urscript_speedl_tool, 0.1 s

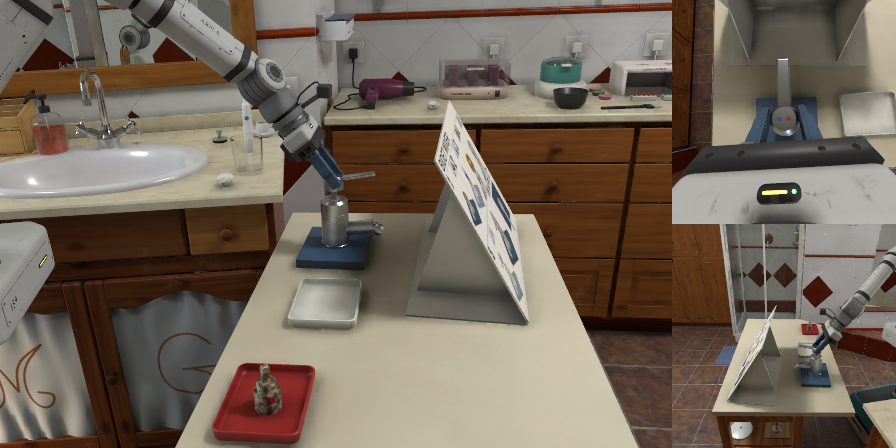R -17 376 1110, 57 82 -6, -11 0 -99, 39. Camera 533, -2 39 92, 100 4 0

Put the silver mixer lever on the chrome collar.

speedl(in_tool([-0.017, -0.007, 0.025, 0.00, 0.00, 0.00]), a=5)
rq_move(187)
